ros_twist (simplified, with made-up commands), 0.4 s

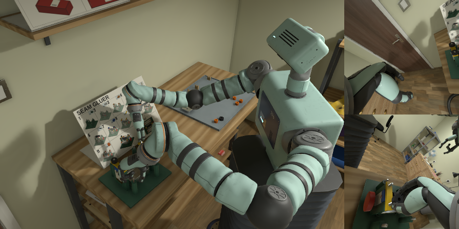R 563 -135 181, 0 0 -100, -14 99 0, 18, tips 14 24 104, 20 55 105, 5 55 105. L 558 233 347, 0 0 -100, -100 0 0, 21, tips 13 -16 104, 13 -62 105, 5 -37 62. Base. Camera 463 763 992, -3 -79 -61, -100 4 0

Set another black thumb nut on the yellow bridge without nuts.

right_twist: {linear: {x: -0.001, y: -0.005, z: 0.001}, angular: {x: 0.00, y: 0.00, z: 0.00}}
right_gripper: {position: 0.003}
right_thumb: {thumb_x: 0.000, thumb_y: 0.000, thumb_z: 0.000}
right_index: {index_x: 0.000, index_y: 0.000, index_z: 0.000}
right_middle: {middle_x: 0.000, middle_y: 0.000, middle_z: 0.000}
left_twist: {linear: {x: 0.000, y: 0.000, z: 0.000}, angular: {x: 0.00, y: 0.00, z: 0.00}}
left_gripper: {position: 0.021}
left_thumb: {thumb_x: 0.000, thumb_y: 0.000, thumb_z: 0.000}
left_index: {index_x: 0.000, index_y: 0.000, index_z: 0.000}
left_middle: {middle_x: 0.000, middle_y: 0.000, middle_z: 0.000}
cmd_vel: {linear: {x: 0.000, y: 0.000}, angular: {z: 0.000}}
